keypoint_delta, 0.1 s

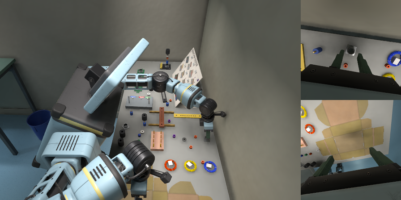R -34 706 332, 0 100 0, -4 0 -100, 110. L 334 926 778, 17 99 -2, -14 0 -99, 41. Base. Camera 983, 0 65 76, 100 0 0

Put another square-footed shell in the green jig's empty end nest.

R500500500 L503522497502500500502500500 B500500500
